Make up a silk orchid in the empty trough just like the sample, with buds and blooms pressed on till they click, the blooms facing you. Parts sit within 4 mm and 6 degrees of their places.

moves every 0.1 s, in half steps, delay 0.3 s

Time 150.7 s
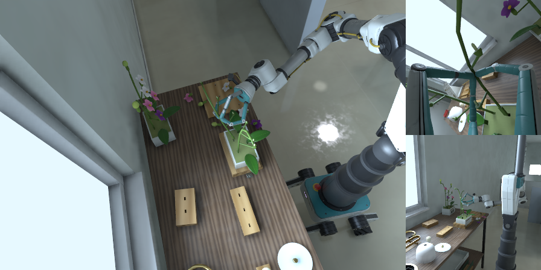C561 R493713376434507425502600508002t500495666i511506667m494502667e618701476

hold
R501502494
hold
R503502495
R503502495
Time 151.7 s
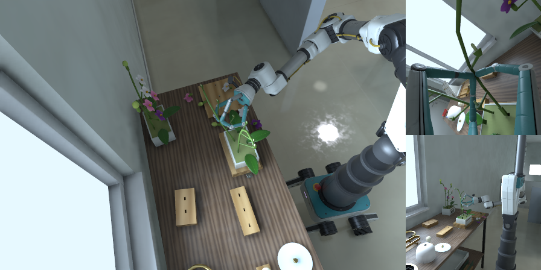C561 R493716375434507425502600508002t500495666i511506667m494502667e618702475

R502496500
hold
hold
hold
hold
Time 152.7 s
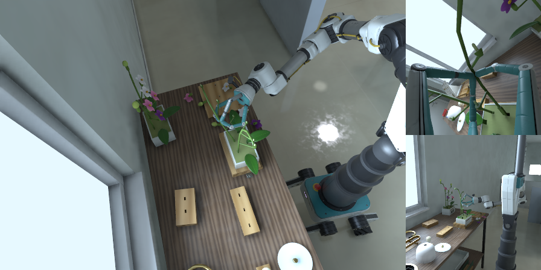C561 R493716375434508425502600508002t500495666i511506667m494502667e618702475

R495498505
R500496502501498504500
R506494499501498508500
R512494496503500510500
R516494496504500512500
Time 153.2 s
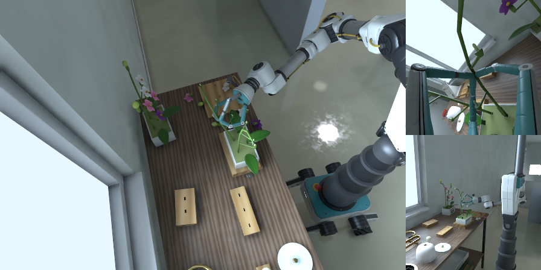C561 R492716376434508425502600508002t500495666i511506667m494502667e617702475

R517494494504500512500
R517496494504500512500
R517496494502500512500
R516496496502500514500
R516496496504500512500
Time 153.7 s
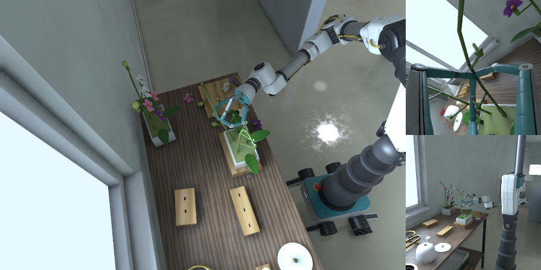C561 R493715376434505425495599510002t500495666i511506667m494502667e620704474

R516496496504500512500
R517496494504500512500
R517498494504500512500
R517496494504500512500
R515496494502500512500
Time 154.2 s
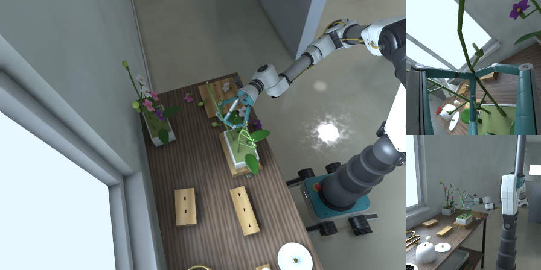C561 R496714375434500425486598513002t500495666i511506667m494502667e625709471

R512498496501500508500
R508498497
hold
hold
hold
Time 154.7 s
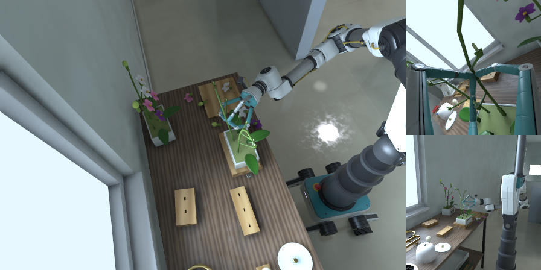C561 R499714374434497425479597514002t500495666i511506667m494502667e628712468

R506498497501500504500
R511498494503500508500
R515500494503500510500
R515498494504500512500
R515500494504500512500
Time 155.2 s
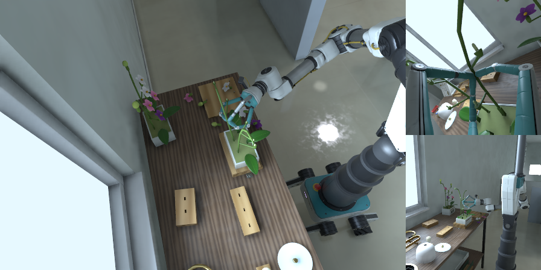C561 R500714374434496425478597514002t500495666i511506667m494502667e628712468

R515500494502500512500
R517502494501500510500
R517502494503500510500
R515502494503500510500
R511504494
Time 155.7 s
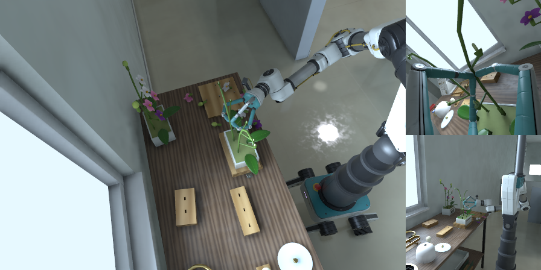C561 R502714373434493425471594517002t500495666i511506667m494502667e632715465

R507506495
hold
R504502497
hold
hold
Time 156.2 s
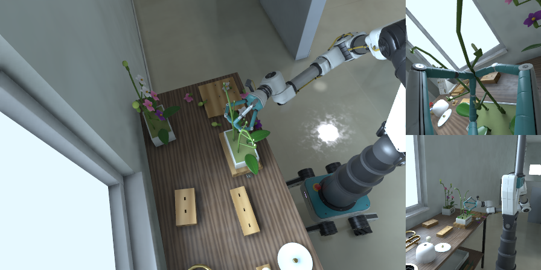C561 R505715372435491425466592518002t500495666i511505667m494502667e635718463

hold
hold
R502502500
R502506500
R502508500500498502500
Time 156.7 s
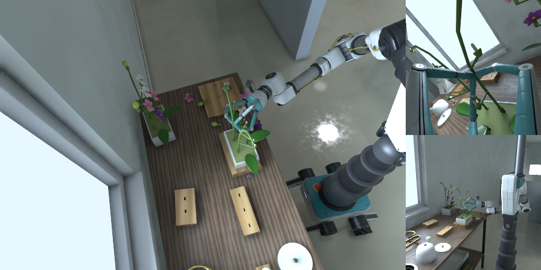C561 R505716372435491425466592518002t500495666i511505667m494502667e635718462

R504510499
R502510502498498502500
R504508501
R503506504496500501500
R503506504496500501500e510514484
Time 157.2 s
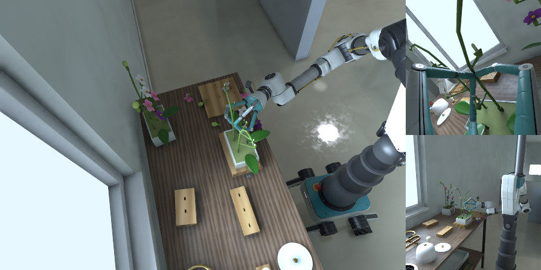C561 R505718372435490424465592518002t500495666i511505667m494502667e635718462

R503504504496500501500
R502504502
hold
hold
R502498500
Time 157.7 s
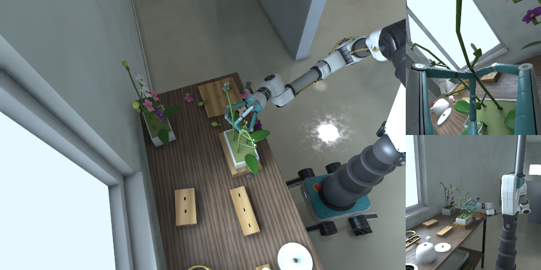C561 R505719373436488424464592515002t500495666i511505667m494501667e636721459

hold
hold
hold
hold
hold
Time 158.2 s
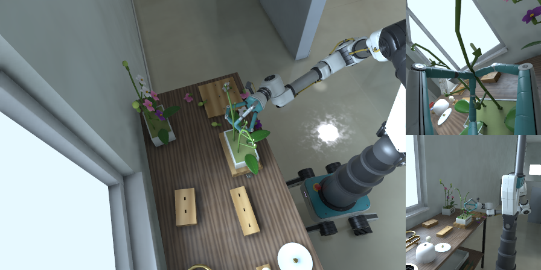C561 R505719373436488424464592515002t500495667i511505667m494501667e636721459

hold
hold
Rm507498496
Rt500504497i492497496m506499496
Rt500497498i497500498m500503498
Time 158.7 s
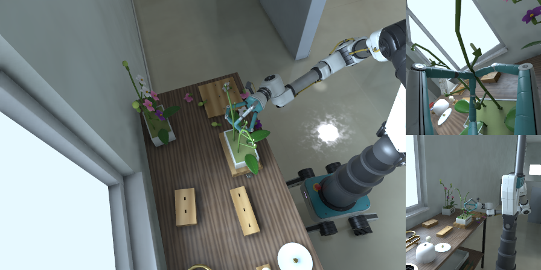C561 R505719373436488425465592515002t500495667i511505667m494501667e636721459

Rt500487500i504504500m491508500
Rt500484501i508506501m487510501
Rt500487502i509505501m488509502
Rm494504501
Rm498501500
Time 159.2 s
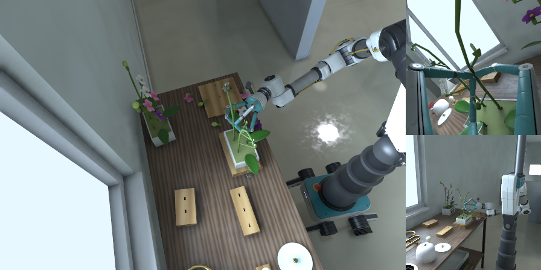C561 R505719373435488425465592515007t500490665i510506666m492504666e636721459

Rt500501500m500499500
R508496503
R525492517m501499500
R543486530i499500500
R554482539
